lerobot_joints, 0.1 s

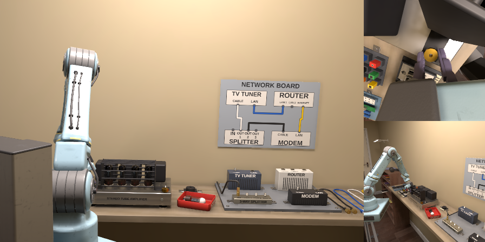R joints -33 32 15 121 -74 42 114, 440 268 89, 40 -18 -90, -41 -91 0, 24. Torso joints 551. Base. Camera -660 -702 546, 88 46 -15, 47 -88 3
{"j1.pos": -33.4, "j2.pos": 32.0, "j3.pos": 14.7, "j4.pos": 120.9, "j5.pos": -74.4, "j6.pos": 42.2, "j7.pos": 114.2, "grip.pos": 34, "t1.pos": 551.3, "forward.pos": 0.0, "left.pos": 0.0, "turn_left.pos": 0.0}

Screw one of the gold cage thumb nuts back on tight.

{"j1.pos": -33.6, "j2.pos": 32.2, "j3.pos": 14.8, "j4.pos": 120.6, "j5.pos": -74.3, "j6.pos": 42.4, "j7.pos": 114.1, "grip.pos": 0, "t1.pos": 551.3, "forward.pos": -0.1, "left.pos": 0.1, "turn_left.pos": 0.0}
